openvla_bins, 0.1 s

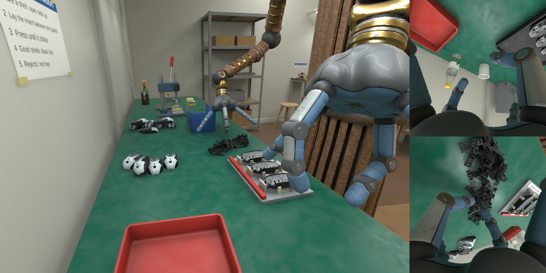R 114 -36 1039, 13 99 -11, -6 -10 -99, 24, tips 0 -22 179, 146 0 157, 0 22 179, -145 0 158. L 162 65 259, -30 95 0, 91 28 29, 72, tips 0 46 179, 146 0 158, 0 -46 179, -146 0 158. Camera 401, -1 -94 -35

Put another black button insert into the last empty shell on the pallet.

128 132 130 128 128 128 31 128 128 128 128 128 128 128 128 128 128 128 128 128 128 128 128 128 128 94 128 128 128 128 128 128 128 128 128 128 128 128
